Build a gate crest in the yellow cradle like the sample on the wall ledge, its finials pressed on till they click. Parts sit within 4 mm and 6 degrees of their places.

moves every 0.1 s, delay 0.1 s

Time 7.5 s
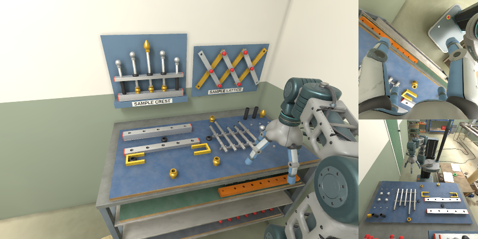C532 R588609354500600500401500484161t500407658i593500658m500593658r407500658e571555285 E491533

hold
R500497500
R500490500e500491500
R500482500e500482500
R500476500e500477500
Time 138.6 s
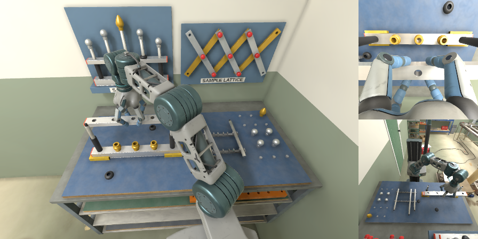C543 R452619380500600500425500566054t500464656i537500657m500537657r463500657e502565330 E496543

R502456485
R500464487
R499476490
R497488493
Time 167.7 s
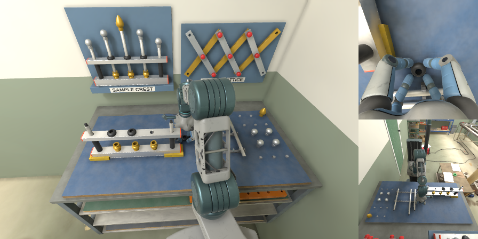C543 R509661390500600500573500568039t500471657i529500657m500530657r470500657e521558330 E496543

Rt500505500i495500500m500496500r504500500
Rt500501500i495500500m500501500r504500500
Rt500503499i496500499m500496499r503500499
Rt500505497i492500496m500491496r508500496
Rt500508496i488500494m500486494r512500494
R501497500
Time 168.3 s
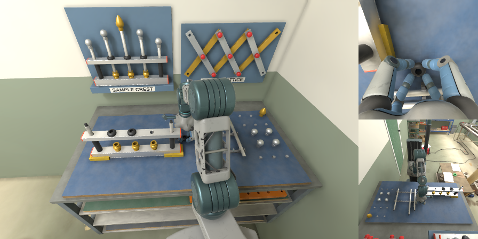C543 R509661390500600500573500568033t500475657i525500657m500527657r474500657e521558330 E496543

R500490500m500488495
R498480502r511500496
R495472504
R489464508500498500500
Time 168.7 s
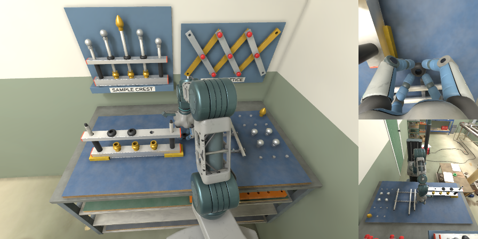C543 R508654391500600500573500568032t500476657i525500657m500527657r474500657e521557327 E496543

R483458511500496500500
R476456511500493500500
R470456508500490500500
R465458503500488499500
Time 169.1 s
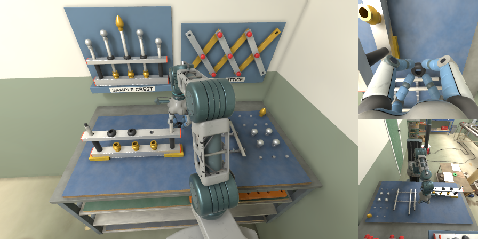C543 R501638394500600500568500573032t500476657i525500657m500527657r474500657e520556326 E496543

R462461497499486499500
R460465488499486500500
R461468479500486500500
R465472470500487500500
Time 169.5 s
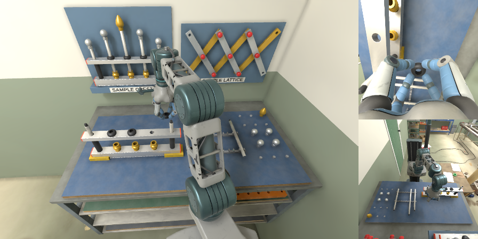C543 R485622391500600500553500585032t500476657i525500657m500527657r474500657e514557325 E496543

R471476463500488500500
R481482462500491500500
R491489463500494500500
R497498469
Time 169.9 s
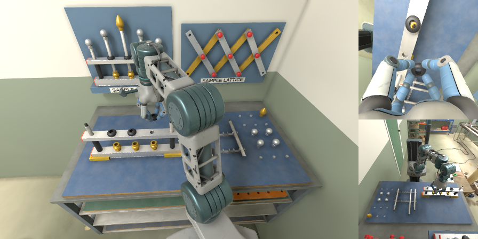C543 R474613375500600501538499592032t500476657i525500657m500527657r474500657e511553313 E496543

R501507478499499500500
R502512487
R502514494
R501511498
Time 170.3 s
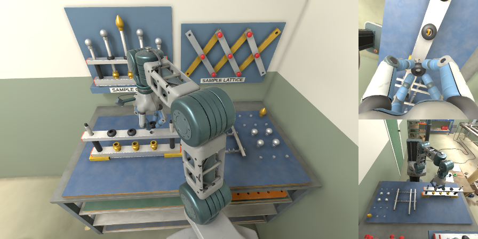C543 R474616368500600500537500593032t500476657i525500657m500527657r474500657e513552307 E496543

R501506500
hold
hold
hold
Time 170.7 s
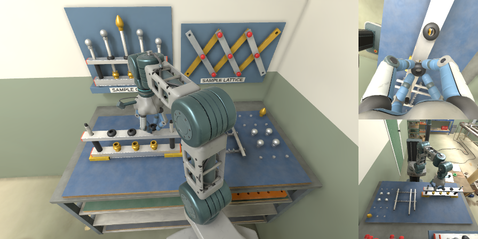C543 R475618368500600500537500593032t500476657i525500657m500527657r474500657e514552307 E496543

R498503499
R496507498
R495509497
R496508497
R498507499
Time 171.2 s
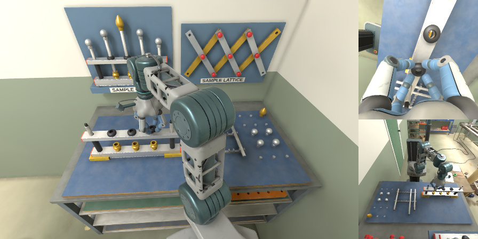C543 R473621367500600500537500593032t500476657i525500657m500527657r474500657e513552307 E496543

R500506500
R500504500
R500503500
hold
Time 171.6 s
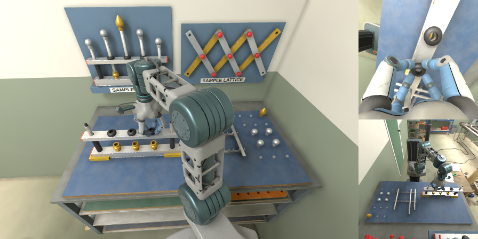C543 R473623367500600500537500593032t500476657i525500657m500527657r474500657e513552307 E496543

hold
hold
Rt500503499i495500498m500494498r506500498
Rt500499500i501500500m500499500r499500500
Rt500498500i502500500m500502500r498500500
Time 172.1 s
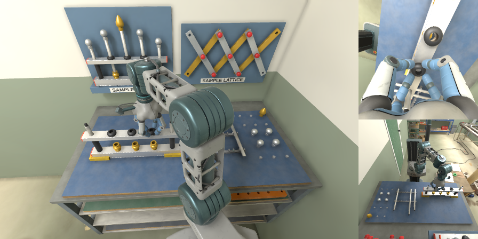C543 R473624367500600500537500593034t500474657i526500657m500528657r473500657e513552307 E496543

R500499500t500496500i504500500m500504500r496500500
R500493500t500496500i504500500m500504500r496500500
R501485500t500496500i504500500r497500500
R502474500t500497500i503500500r498500500
R505467502500501500500t500498500i502500500
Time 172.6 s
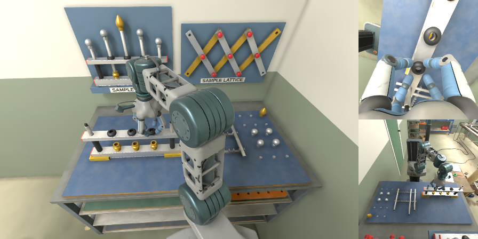C543 R473621367500600500537500593042t500470657i530500657m500531657r469500657e513552307 E496543

R512463505500503500500t500498500i502500500r499500500
R521463507500506500500
R533467510499511500500m500501500
R542474512499516500500
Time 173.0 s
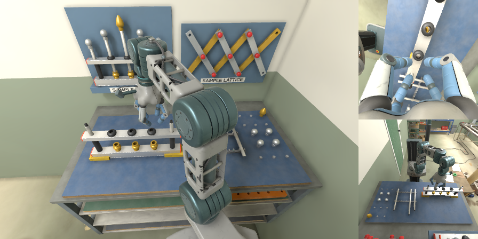C543 R478606368500600500541500591045t500468657i532500657m500532657r468500657e515551307 E496543

R549482515499521500500
R553489515499523500500
R556496515499525500500
R556500515499527500500
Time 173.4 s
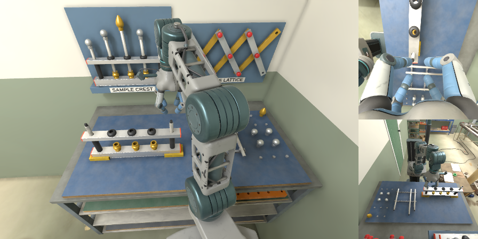C543 R497597374499600499565501576046t500468657i532500657m500533657r468500657e521551309 E496543

R556504514499529499500
R555508514499529499500
R554512514499529499500
R554515514499530499500
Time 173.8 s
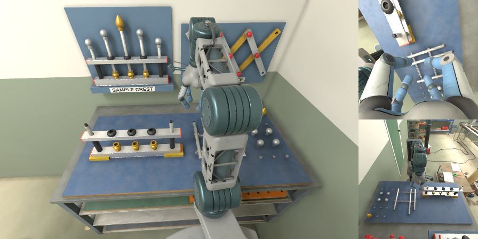C543 R521599380498600498590502543046t500468657i532500657m500533657r468500657e528551312 E496543

R553518514499530498500
R551520514499529498500
R550524515499529499500
R548527516499528499500e527505518
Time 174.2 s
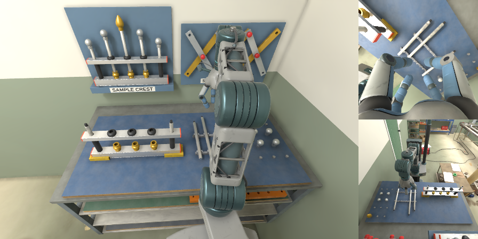C543 R543606386499600496600501501046t500468657i532500657m500533657r468500657e535552318 E496543

R544530516499526498500e532505518
R542533516499524498500e526507519
R537536518499522498500
R531540520499520498500
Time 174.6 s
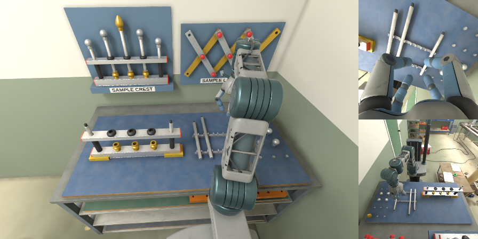C543 R562618393499600494593499462046t500468657i533500657m500533657r468500657e545555327 E496543

R527544521500518498500
R522545521500516498500
R513541520500511498500
R506535518501507499500
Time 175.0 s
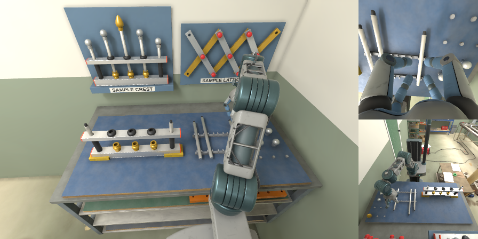C543 R575636401500600492579496438046t500468657i533500657m500533657r468500657e552562338 E496543

R502526514
R500517509
R499509505
hold
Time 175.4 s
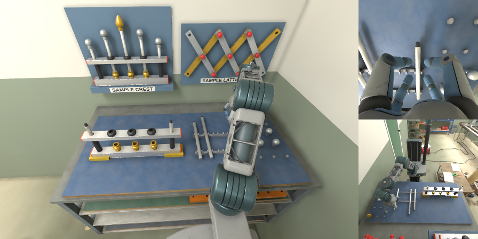C543 R577648407500600493574495433046t500468657i533500657m500533657r468500657e555568345 E496543

hold
hold
R499505503t500503500i497500500m500497500r503500500
R499511505t500502500i496500499m500496499r504500499
